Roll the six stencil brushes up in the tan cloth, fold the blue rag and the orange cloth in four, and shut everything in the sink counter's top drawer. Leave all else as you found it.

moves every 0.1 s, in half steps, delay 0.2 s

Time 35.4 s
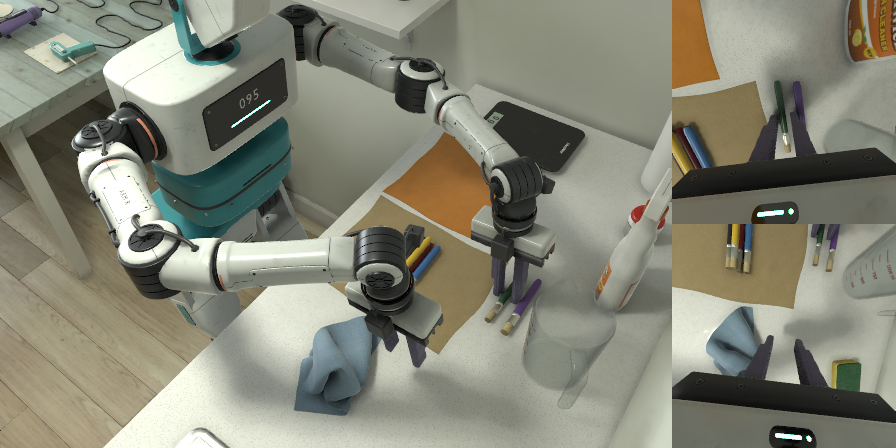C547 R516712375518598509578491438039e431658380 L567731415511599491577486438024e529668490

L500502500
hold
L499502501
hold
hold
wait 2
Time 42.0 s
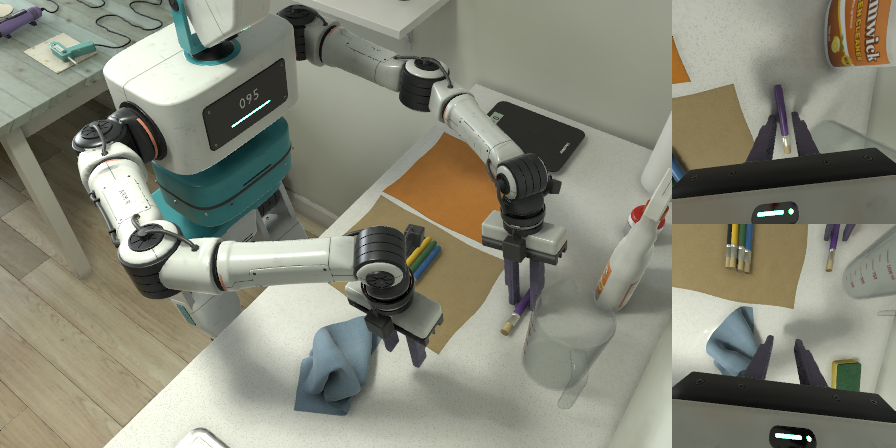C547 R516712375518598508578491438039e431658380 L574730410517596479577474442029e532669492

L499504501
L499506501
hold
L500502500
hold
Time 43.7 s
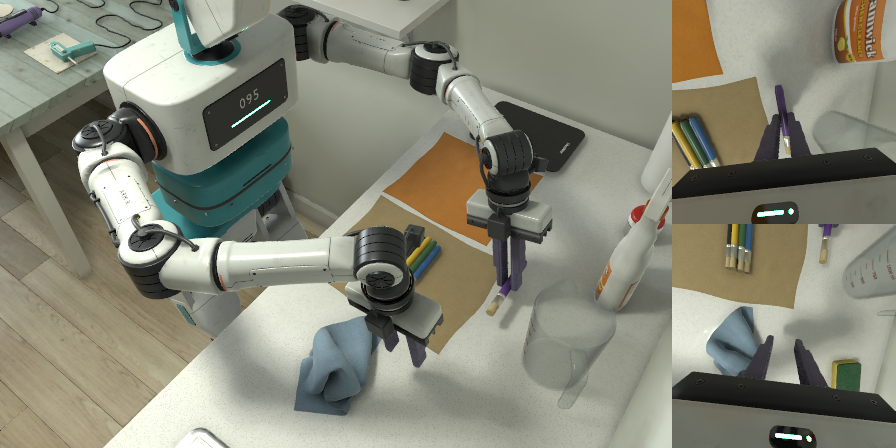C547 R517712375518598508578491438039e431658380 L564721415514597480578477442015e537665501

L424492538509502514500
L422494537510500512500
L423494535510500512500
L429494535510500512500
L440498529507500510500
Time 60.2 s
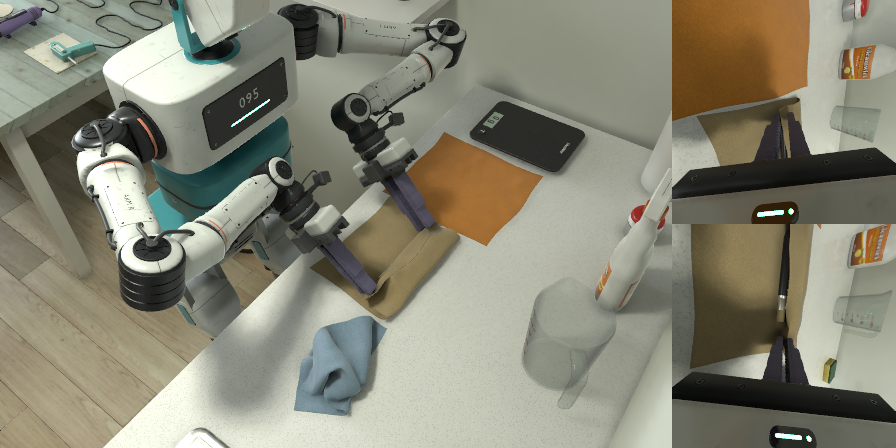C547 R504727416562568460550427453016e428662378 L534727455554568451558427463025e548679543

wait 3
R496498504501500501500 L493498505501500501500
R489494509502500504500 L489494509504502504500
R482488513505500507500 L483488512505502507500
R479484516506498508500 L479484516506502508500
R478486515505494510500 L481486515507504507500
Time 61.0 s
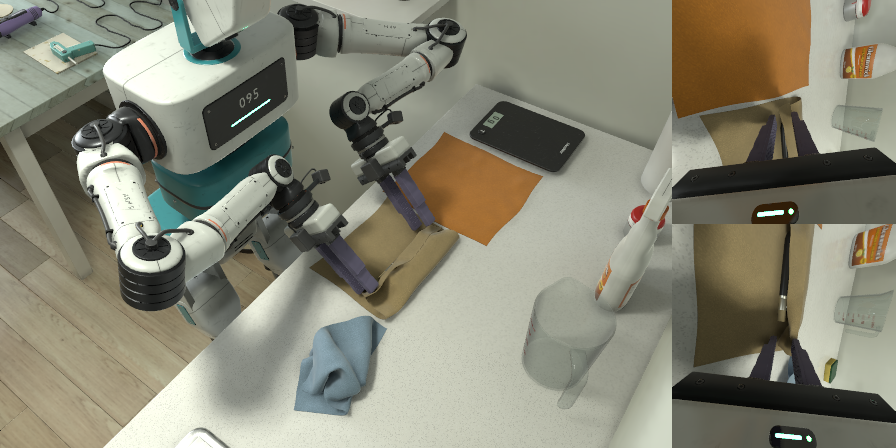C547 R503726417561569461551428453028e428662379 L533726456553570452559429462028e548678543

R481488515503490511500 L485488513512508505500
R485492513502486515500 L488490513514514505500
R489494512501480517503 L488494513516520506503
R489496509499478518500e479478494 L491496513517524505500e498474526
R489494512499476518504e480474498 L492496514517524505500
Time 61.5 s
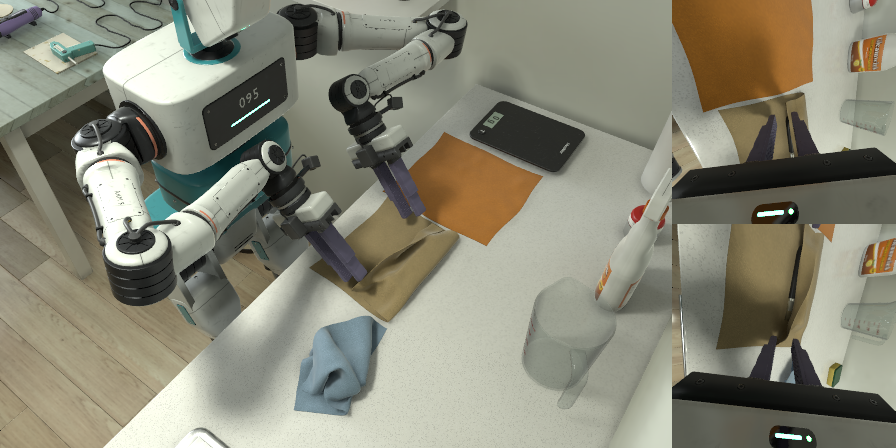C547 R498723421556577468562436454028e425658378 L528723460545577455560436451028e548674545

R489494515499476518500e483480498 L494496516517524505500
R488494513499476518500 L494496516519524504504
R488494513499476518500 L495496517519524504500
R489494512499476518500 L494494516517524505500
R490494510499476518500 L495496514517524505500
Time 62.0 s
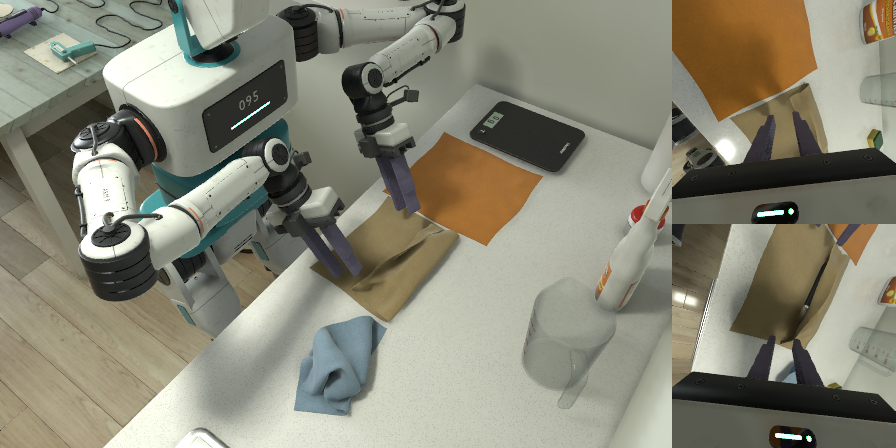C547 R494722423547586480581449471032e420652377 L525722462532586460548449429033e548668550

R488494510499476518503 L493494513519524504500
R488496508499476518500 L492494512519524504500
R486496506499476518504 L492496512519524504503
R488498508499474518500 L492498512517524505500
R490500510499474516500 L490500510516526504500
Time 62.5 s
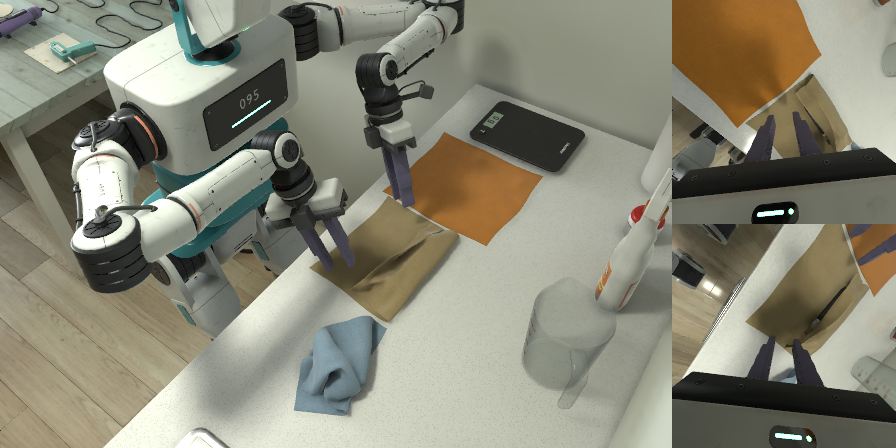C547 R491720426535593489593464492032e419650377 L523720467520593470531465412033e548665551

R492504512499474513500 L490504507513528501500
R492506512498472511500 L492506506510528501500
R492508512499472510500 L492508506510528501500
R493508513499472510500 L492508506510528501500
R492510512499472510500 L489508506510528501500e500494489
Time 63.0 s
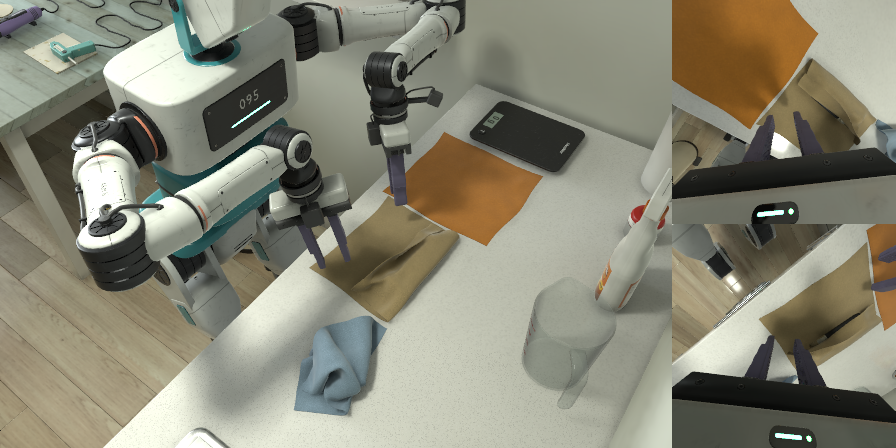C547 R488720429523597495596478517036e421650378 L521720469511597479508478403036e548665549

R495508512497472509500 L490508505510528501500
R495508512497470509500 L490508505510528501500
R492508512499470510500 L490510507510528501500
R492508512499472510500 L492508506510528501500
R492508512499472510500 L492508506510530501500
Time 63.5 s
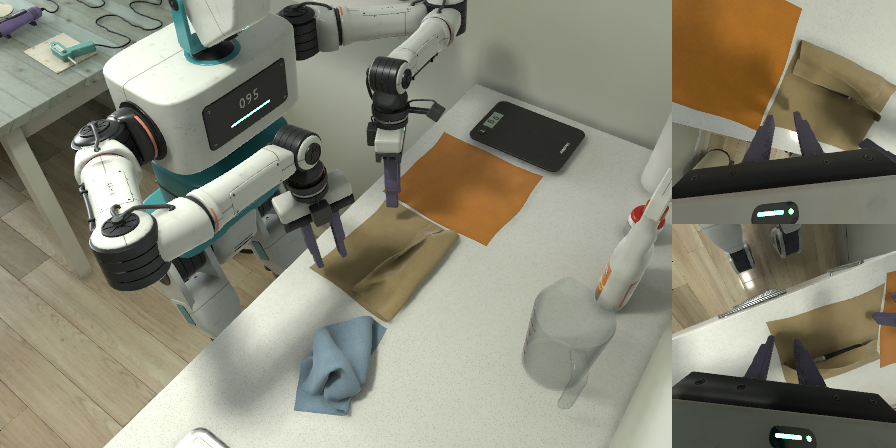C547 R486723433515599499589487543036e425651379 L518723470505599486481487403036e548664547

R493508510497472509500e514496508 L492508506510530501500
R493508510497472509500 L492508506510528501500
R493508510499472510500 L492508506509528503500
R493508510499472510500 L493508505507528501500
R495506509499478507500 L493506505507522501500
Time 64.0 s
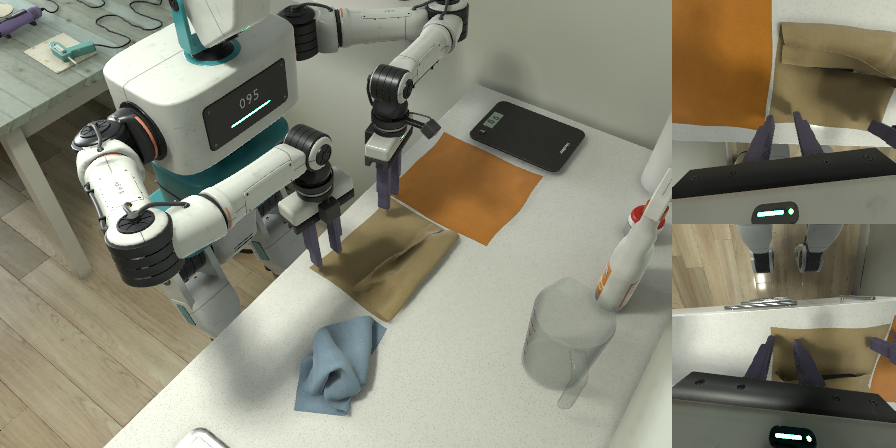C547 R484725436506600500574495567036e429652381 L516725472501600495454496411036e549665542

R496504507499484504500 L494504503506514500500
R497502503 L497502500503508500500
hold
hold
hold
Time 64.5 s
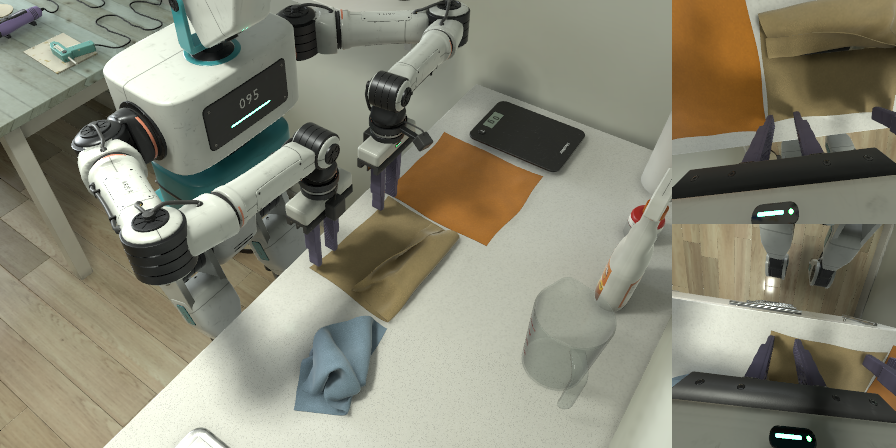C547 R483726438500600500561500579036e432653382 L514726473500600500439500421036e549666539

R500504500 L499504501
R499510501 L499510501
R497516503 L499516501
R499518501 L499518501
R499516501 L497516500
R499512501 L497512500
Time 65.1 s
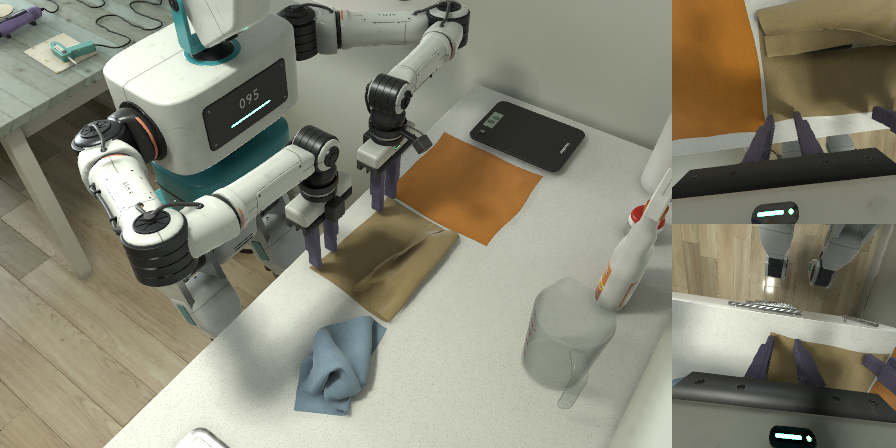C547 R483728438500600500562500579036e433654382 L514728473500600500439500421036e549667540

hold
R500502500
hold
hold
hold
R500502500 L500502500
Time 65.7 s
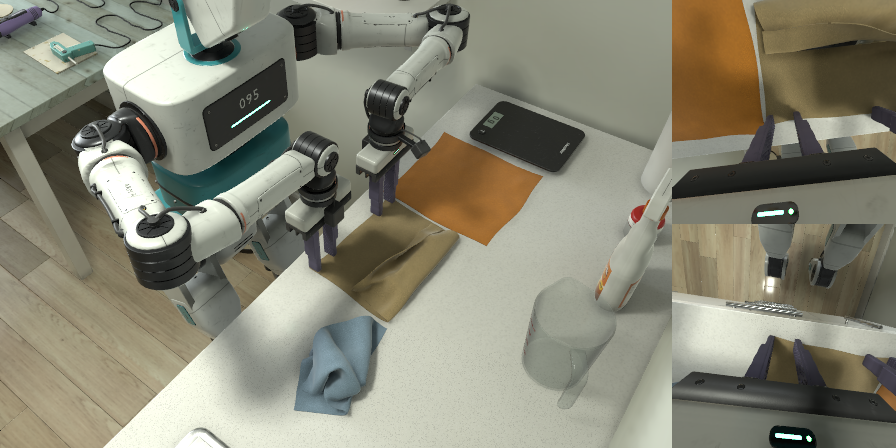C547 R482731438500600500561500579036e433655382 L513731473500600500439500421036e549668540

R500506500
R500508500 L500502500
R500508500 L500502500
L500504500
R500508500501500501494 L500504500500500500494
hold
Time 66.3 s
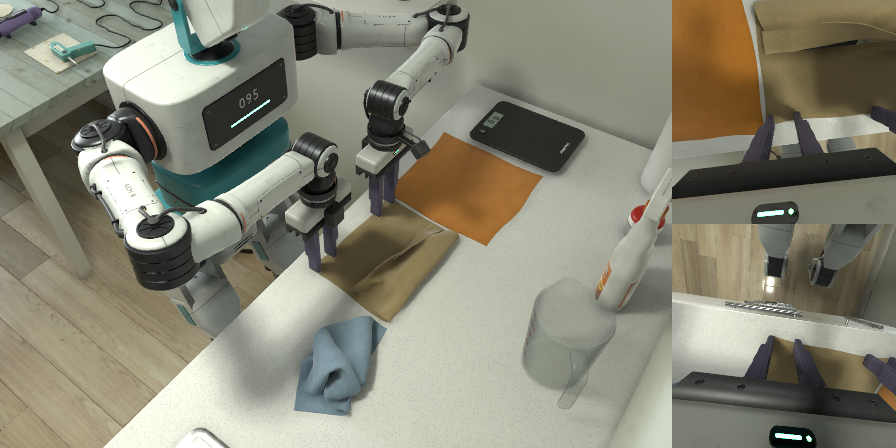C547 R483732438501600500562500579036e433656382 L513731473500600500439500421036e549668540

R501506501500500500490 L499504499500500500490
R502506504500500500490 L497504497500500500490
R502506504501498501490 L497502497501500501493
R501506501501500501497 L498504496
R501506501500500500490 L498504496
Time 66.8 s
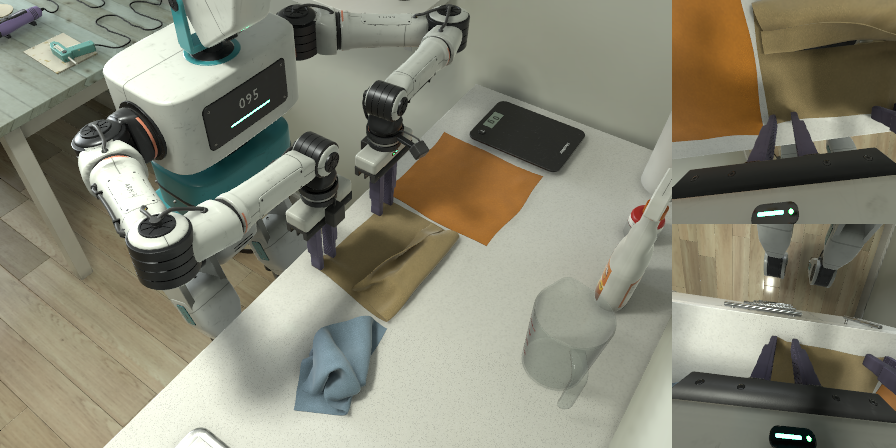C547 R483732439501600500561500579026e433656382 L513731473500600500439500421027e549669539

R502506504500500500490 L499504499500500500497
R502508504 L497504497500500500492
R502506504
R500506500499500501494 L499504499500500500497
R501506501 L497504497
